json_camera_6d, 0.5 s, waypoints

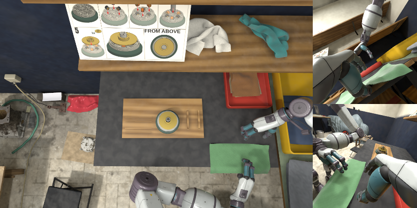R 488 157 1095, -1 57 82, -100 0 -1, 75, tips 21 10 153, 30 106 155, 6 106 155. L 442 323 1128, 20 -58 79, -16 78 61, 60, tips 21 -18 153, 30 -98 155, 6 -98 154. Base. Camera 1209, 0 -26 -97
{"right": {"position": [0.488, 0.157, 1.095], "rotation": [0.005, 0.820, -0.572, -1.000, 0.000, -0.008], "gripper": 0.075, "thumb": [0.021, 0.010, 0.153], "index": [0.030, 0.106, 0.155], "middle": [0.006, 0.106, 0.155]}, "left": {"position": [0.442, 0.323, 1.128], "rotation": [0.968, 0.245, -0.062, -0.158, 0.777, 0.609], "gripper": 0.060, "thumb": [0.021, -0.018, 0.153], "index": [0.030, -0.098, 0.155], "middle": [0.006, -0.098, 0.154]}, "base": [0.000, 0.000, 0.000]}

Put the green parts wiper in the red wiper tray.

{"right": {"position": [0.489, 0.157, 1.095], "rotation": [-0.005, 0.821, -0.570, -1.000, -0.008, -0.002], "gripper": 0.075, "thumb": [0.021, 0.010, 0.153], "index": [0.030, 0.106, 0.155], "middle": [0.006, 0.106, 0.155]}, "left": {"position": [0.441, 0.326, 1.130], "rotation": [0.968, 0.245, -0.062, -0.158, 0.777, 0.609], "gripper": 0.052, "thumb": [0.021, -0.024, 0.153], "index": [0.030, -0.093, 0.155], "middle": [0.006, -0.094, 0.154]}, "base": [0.000, 0.000, 0.000]}
